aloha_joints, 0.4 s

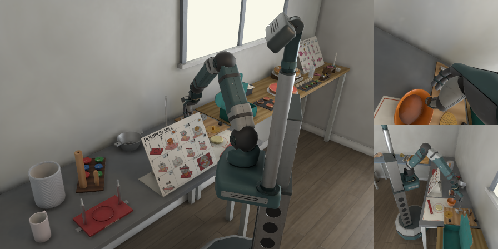R joints 54 34 101 21 0, 403 -449 92, -13 18 -98, 57 -79 -22, 30, tips 15 24 124, 24 69 125, 7 69 125. Torso joints 569. Base. Camera 5 1279 1039, 20 -85 -48, -97 -24 2
[0.944, 0.595, 1.759, 0.361, -0.002, 0.31, 0.015, 0.024, 0.124, 0.024, 0.069, 0.125, 0.007, 0.069, 0.125, 0.569, 0.000, 0.000, 0.000]

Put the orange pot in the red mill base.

[0.944, 0.612, 1.763, 0.340, -0.002, 0.31, 0.015, 0.024, 0.125, 0.024, 0.069, 0.125, 0.007, 0.069, 0.125, 0.569, 0.000, 0.000, 0.000]
